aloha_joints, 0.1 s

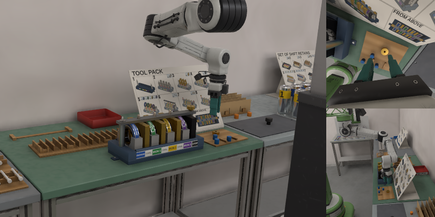R joints 1 79 108 79 -83 -71 62, 698 -352 115, -1 1 -100, 56 -83 -1, 42. Torso joints 586. Base. Camera -594 866 584, 78 -57 -26, -58 -81 5
[0.025, 1.379, 1.889, 1.376, -1.440, -1.233, 1.090, 0.45, 0.586, 0.000, 0.000, 0.000]

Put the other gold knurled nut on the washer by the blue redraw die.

[0.076, 1.323, 1.897, 1.278, -1.417, -1.193, 0.972, 0.45, 0.586, 0.000, 0.000, 0.000]
